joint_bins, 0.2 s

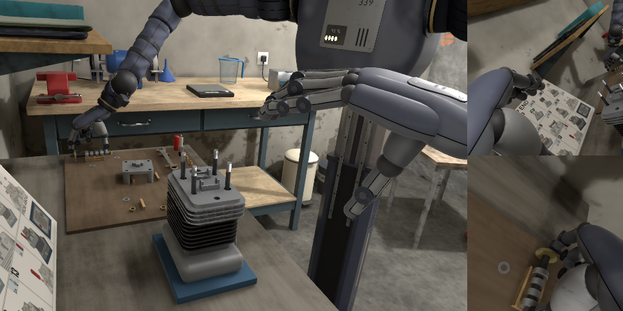R joints 77 85 -124 91 22 -22 90, 424 -576 895, 1 -1 -100, 90 -43 1, 47, tips 15 4 125, 15 89 126, 6 44 67, -9 40 59, -21 39 54. L joints 52 36 -27 64 120 -87 -74, 594 196 1166, 3 -65 -76, -4 76 -65, 96, tips 15 12 123, 21 -106 124, 4 -107 125, -13 -107 121, -28 -103 103. Torso joints 837. Base. Camera 895 335 1286, -72 -58 -36, -65 76 7

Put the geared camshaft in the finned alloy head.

135 135 130 136 142 122 109 87 128 128 128 128 128 128 128 128 127 127 129 128 128 128 128 128 128 128 129 128 128 128 255 128 128 128 128 128 128 128 128 128 128 128 128 128 128 128 128 128 128 128
